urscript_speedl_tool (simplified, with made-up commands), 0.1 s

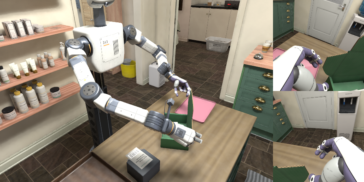R 230 631 666, 44 71 55, 78 0 -63, 46, tips 14 16 124, 24 78 125, 6 77 125, -10 40 66, -22 39 59. L 269 651 1054, -2 64 -77, -100 2 5, 46, tips 15 -16 125, 24 -77 126, 6 -77 126, -10 -40 66, -22 -39 59. Base. Camera 820, -2 50 86, 100 4 0

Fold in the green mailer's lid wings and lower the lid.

right: speedl(in_tool([0.000, 0.000, 0.000, 0.00, 0.00, 0.00]), a=5)
right: rq_move(132)
right: set_thumb([0.000, 0.000, 0.000])
right: set_index([0.000, 0.000, 0.000])
right: set_middle([0.000, 0.000, 0.000])
right: set_ring([0.000, 0.000, 0.000])
right: set_little([0.000, 0.000, 0.000])
left: speedl(in_tool([0.011, -0.042, -0.023, 0.00, 0.09, 0.01]), a=5)
left: rq_move(132)
left: set_thumb([0.000, 0.000, 0.000])
left: set_index([0.000, 0.000, 0.000])
left: set_middle([0.000, 0.000, 0.000])
left: set_ring([0.000, 0.000, 0.000])
left: set_little([0.000, 0.000, 0.000])
set_base([0.000, 0.000, 0.00])
